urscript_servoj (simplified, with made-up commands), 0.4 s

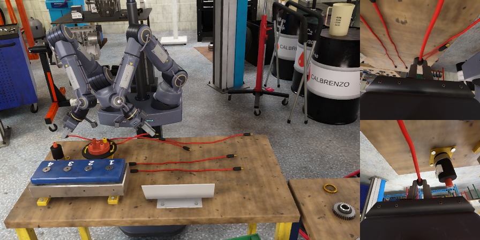R joints -3 31 1 124 -74 64 -25, 368 -328 103, 1 -64 -77, 100 -3 3, 13. L joints -54 54 -22 105 -31 66 -27, 369 93 102, 0 64 -77, -100 -6 -5, 13. Torso joints 534. Base. Camera 1620 276 865, -87 -3 -49, -1 100 -5
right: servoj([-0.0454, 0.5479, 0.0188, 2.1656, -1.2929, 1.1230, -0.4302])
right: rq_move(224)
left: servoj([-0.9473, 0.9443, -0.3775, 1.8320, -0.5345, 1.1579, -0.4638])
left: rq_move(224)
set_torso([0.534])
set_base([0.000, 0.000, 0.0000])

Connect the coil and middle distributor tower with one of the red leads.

right: servoj([0.0723, 0.3358, 0.0719, 2.0773, -1.0502, 1.0244, -0.7438])
right: rq_move(255)
left: servoj([-0.9881, 0.8434, -0.3763, 1.7250, -0.4122, 1.1752, -0.3816])
left: rq_move(255)
set_base([0.000, 0.000, 0.0003])
